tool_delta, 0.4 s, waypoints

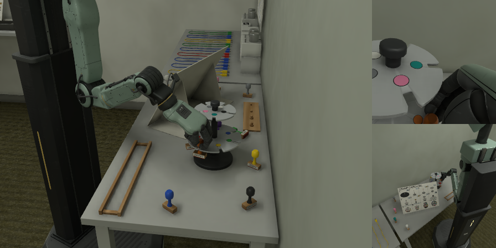R 43 614 1026, 21 94 27, 78 0 -63, 17, tips 18 37 148, 30 73 150, 8 72 150, -14 52 67. Base. Camera 728, 0 47 88, 100 0 0

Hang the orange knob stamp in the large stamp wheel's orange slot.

R500500503500500500485t502508498i499495499m500497499r500500500
